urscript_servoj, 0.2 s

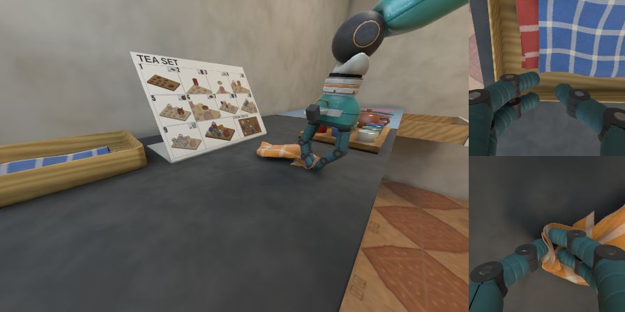R joints 101 128 -108 139 83 -56 40, 279 -433 821, 8 0 -100, 99 -13 8, 2, tips 0 -7 146, 12 9 148, -12 17 147. L joints 131 46 -113 60 -52 76 -59, 637 154 954, 0 -7 -100, 1 -100 7, 14, tips 0 16 145, 12 -15 147, -12 -15 146. Torso joints 410. Base. Head -43 23. Camera 167 -63 975, 67 -63 -39, -68 -73 0
servoj([1.7560, 2.2302, -1.8762, 2.4186, 1.4423, -0.9704, 0.7023]) # right
rq_move(250) # right
set_thumb([0.000, -0.007, 0.146]) # right
set_index([0.012, 0.009, 0.148]) # right
set_middle([-0.012, 0.017, 0.147]) # right
servoj([2.2926, 0.8083, -1.9789, 1.0446, -0.8990, 1.3286, -1.0231]) # left
rq_move(226) # left
set_thumb([0.000, 0.016, 0.145]) # left
set_index([0.012, -0.015, 0.147]) # left
set_middle([-0.012, -0.015, 0.146]) # left
set_torso([0.410])
set_base([0.000, 0.000, 0.0000])
set_head([-0.7502, 0.3993])

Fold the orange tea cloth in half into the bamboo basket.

servoj([1.7571, 2.2322, -1.8724, 2.4188, 1.4484, -0.9749, 0.6990]) # right
rq_move(255) # right
set_thumb([0.000, 0.007, 0.140]) # right
set_index([0.012, -0.002, 0.143]) # right
set_middle([-0.012, 0.006, 0.143]) # right
servoj([2.2946, 0.8174, -1.9765, 1.0613, -0.9019, 1.3171, -1.0254]) # left
rq_move(222) # left
set_thumb([0.000, 0.018, 0.145]) # left
set_index([0.012, -0.017, 0.147]) # left
set_middle([-0.012, -0.017, 0.146]) # left
set_base([0.000, 0.000, -0.0002])
